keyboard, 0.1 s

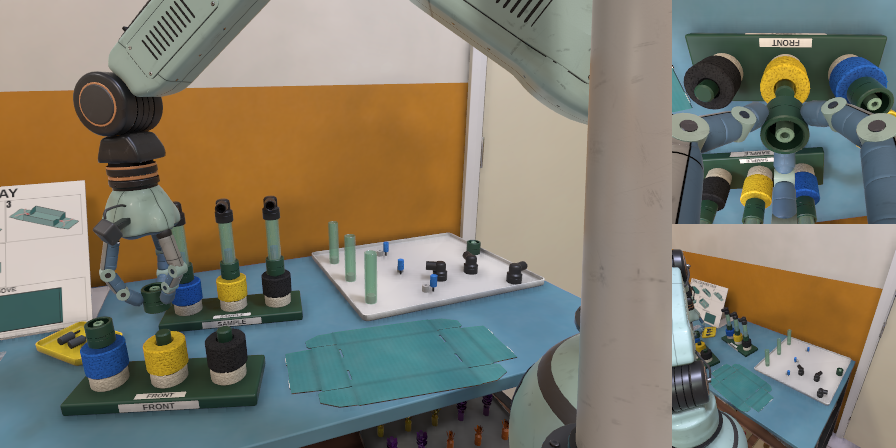R -260 244 528, 1 100 1, -89 1 46, 29, tips 0 -21 146, 20 11 146, -20 12 146. Base. Camera 406, -1 28 96, 100 3 0

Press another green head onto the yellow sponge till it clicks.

> f7 x15
